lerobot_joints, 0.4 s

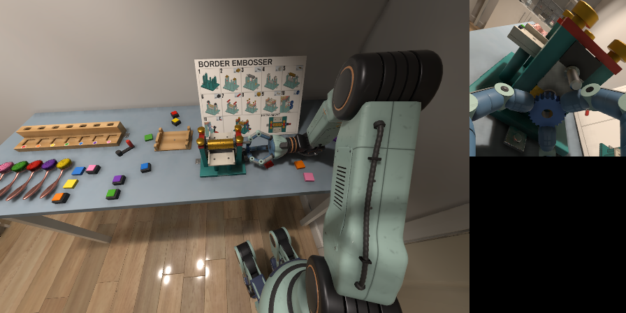R joints 31 29 117 77 100 -80, 413 18 57, 25 97 -4, 96 -24 16, 29, tips 0 -23 132, 20 11 132, -19 11 132. Torso joints 72. Base. Camera 77 185 507, 57 -20 -80, -34 -94 0
{"j1.pos": 30.9, "j2.pos": 28.9, "j3.pos": 117.5, "j4.pos": 77.0, "j5.pos": 99.6, "j6.pos": -79.6, "grip.pos": 21, "thumb_x.pos": 0.0, "thumb_y.pos": -23.3, "thumb_z.pos": 132.2, "index_x.pos": 19.7, "index_y.pos": 10.9, "index_z.pos": 131.9, "middle_x.pos": -19.4, "middle_y.pos": 10.7, "middle_z.pos": 131.9, "t1.pos": 71.6, "forward.pos": 0.0, "left.pos": 0.0, "turn_left.pos": 0.0}

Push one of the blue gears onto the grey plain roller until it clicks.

{"j1.pos": 30.5, "j2.pos": 29.0, "j3.pos": 117.8, "j4.pos": 77.5, "j5.pos": 99.8, "j6.pos": -79.9, "grip.pos": 10, "thumb_x.pos": 0.0, "thumb_y.pos": -20.0, "thumb_z.pos": 130.8, "index_x.pos": 15.5, "index_y.pos": 8.2, "index_z.pos": 129.8, "middle_x.pos": -14.7, "middle_y.pos": 8.2, "middle_z.pos": 129.7, "t1.pos": 71.6, "forward.pos": 0.0, "left.pos": 0.0, "turn_left.pos": 0.0}
